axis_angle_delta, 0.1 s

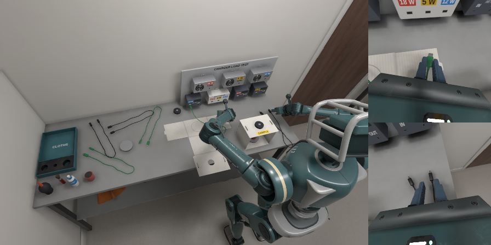R 554 -290 63, 64 -3 -77, -4 -100 1, 24. L 623 84 62, 58 -24 -78, -41 -91 -2, 15. Base. Camera -140 670 1139, 57 -23 -79, -33 -94 3

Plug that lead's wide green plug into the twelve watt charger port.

right position: 0.0 0.0 -0.1
left position: 2.9 -2.2 1.2; rotation: 0.16 -0.09 0.98 7.8; gripper: 0.8
base: 0.0 0.0 0.0
